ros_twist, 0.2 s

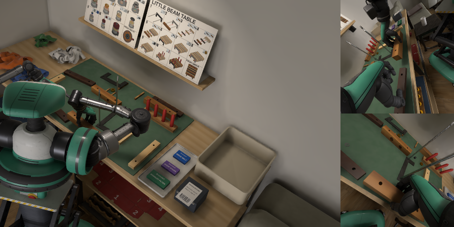R 398 -62 914, -22 11 -97, 87 -42 -24, 33, tips 15 24 124, 21 72 125, 4 72 125, -13 71 121, -28 69 109. L 471 152 941, 0 0 -100, 5 100 0, 26, tips 16 -18 106, 16 -76 108, 6 -43 74, -10 -40 66, -21 -39 60. Base. Camera -834 -581 2232, 74 4 -67, 18 -97 14

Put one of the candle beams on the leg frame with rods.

right_twist: {linear: {x: -0.069, y: -0.049, z: 0.119}, angular: {x: 0.00, y: 0.00, z: 0.00}}
right_gripper: {position: 0.018}
right_thumb: {thumb_x: 0.000, thumb_y: 0.000, thumb_z: 0.000}
right_index: {index_x: 0.000, index_y: 0.000, index_z: 0.000}
right_middle: {middle_x: 0.000, middle_y: 0.000, middle_z: 0.000}
right_ring: {ring_x: 0.000, ring_y: 0.000, ring_z: 0.000}
right_little: {little_x: 0.000, little_y: 0.000, little_z: 0.000}
left_twist: {linear: {x: 0.000, y: 0.000, z: 0.000}, angular: {x: 0.00, y: 0.00, z: 0.00}}
left_gripper: {position: 0.027}
left_thumb: {thumb_x: 0.000, thumb_y: 0.000, thumb_z: 0.000}
left_index: {index_x: 0.000, index_y: 0.000, index_z: 0.000}
left_middle: {middle_x: 0.000, middle_y: 0.000, middle_z: 0.000}
left_ring: {ring_x: 0.000, ring_y: 0.000, ring_z: 0.000}
left_little: {little_x: 0.000, little_y: 0.000, little_z: 0.000}
cmd_vel: {linear: {x: 0.000, y: 0.000}, angular: {z: 0.00}}
